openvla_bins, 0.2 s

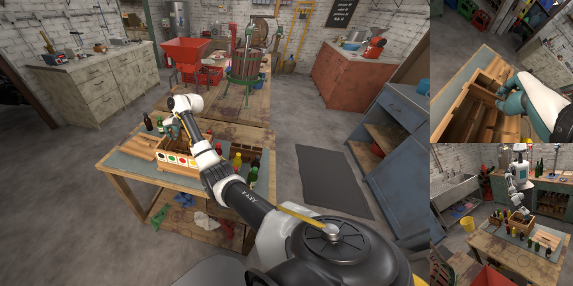R -200 -27 756, -5 73 68, -94 -26 21, 0, tips 15 38 124, 24 53 126, 7 54 124, -10 43 56, -22 42 51. Base. Head -35 40. Camera 663, 2 -74 -67

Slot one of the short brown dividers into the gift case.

128 145 144 128 128 128 0 128 128 129 128 128 128 128 128 128 128 128 128 128 128 128 128 128 128 128 128
